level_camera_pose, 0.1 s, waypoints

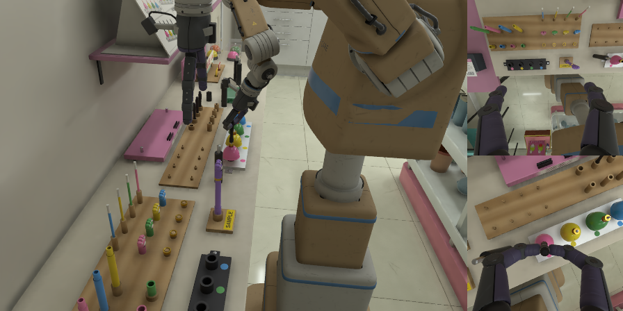R 7 543 1067, -35 91 22, 52 0 85, 8, tips 0 -14 129, 0 11 129. L -61 269 637, 0 100 0, 10 0 99, 126, tips 0 75 146, 0 -74 147. Base. Camera 677, 2 52 85, 100 -3 0
R502636517465591522552500585008t500500500i500500500 L485567409500600500510500599126t500500500i500500500 B500500500

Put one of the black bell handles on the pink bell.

R502637517465591521551500586000t500504498i500493497
